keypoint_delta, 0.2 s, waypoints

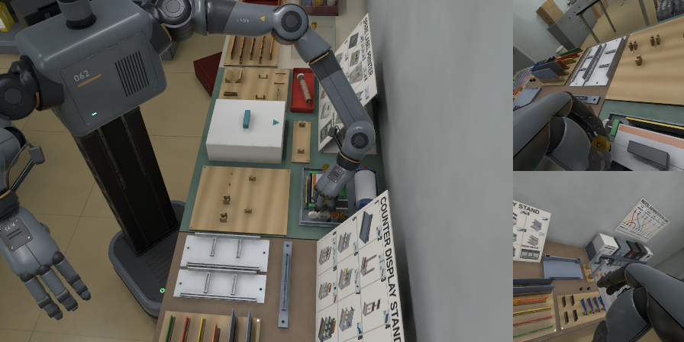R -348 648 332, 0 100 0, 65 0 -76, 96, tips 17 -13 122, 29 106 123, 6 107 125, -18 107 121. L 152 1045 748, 5 100 4, 72 -6 69, 18, tips 17 -30 123, 25 -64 124, 6 -65 125, -13 -40 64. Base. Camera 1125, -4 77 64, 100 5 0

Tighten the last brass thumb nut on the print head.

R500500500 L500501501498501478509500516t501489497i500506499m500507497r500500498 B500500500
